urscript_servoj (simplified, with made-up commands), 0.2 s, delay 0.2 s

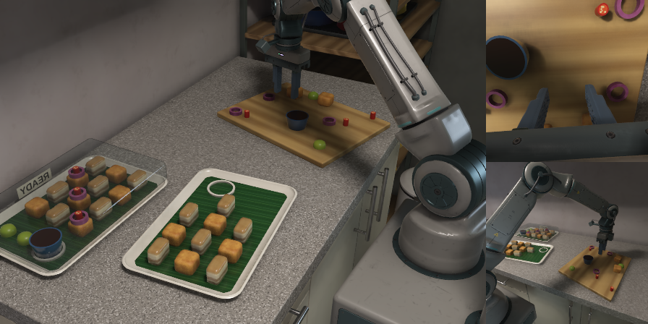R joints 11 41 -30 81 21 64 -126, 567 -295 75, -1 -1 -100, 99 -15 -1, 46. Torso joints 518. Camera -81 850 682, 48 -70 -53, -82 -57 0
servoj([0.1926, 0.7172, -0.5277, 1.4175, 0.3660, 1.1092, -2.1949])
rq_move(148)
set_torso([0.518])

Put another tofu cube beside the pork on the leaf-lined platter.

servoj([0.3534, 0.9051, -0.5366, 1.0850, 0.4264, 1.2511, -2.2178])
